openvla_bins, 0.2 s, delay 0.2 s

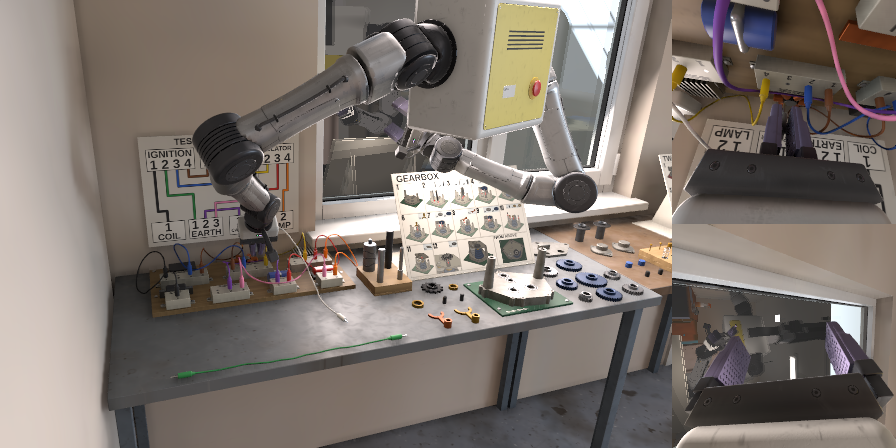R 159 -289 1436, -73 -63 26, 12 -49 -86, 94. L -211 60 1403, -18 62 76, -95 9 -29, 9. Base. Camera 1411, 3 -94 -35

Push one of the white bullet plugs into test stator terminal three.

128 128 128 128 128 128 255 128 129 128 129 128 128 0 128 128 128
